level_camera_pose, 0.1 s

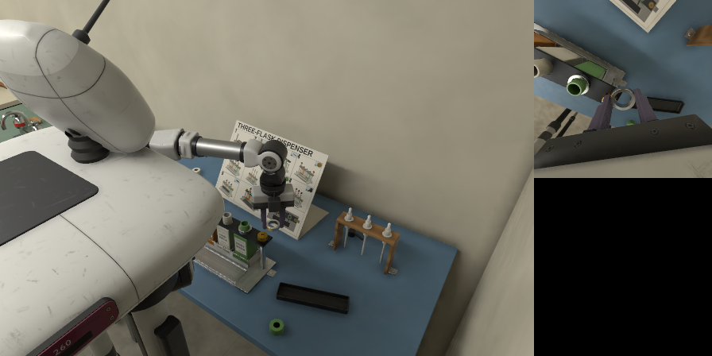R 9 681 784, 0 100 1, 99 0 10, 38. Base. Camera 852, -1 56 83, 100 1 0
R502670446500600501599500510038 B500500500

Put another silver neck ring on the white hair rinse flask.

R489669452500600500599500510028
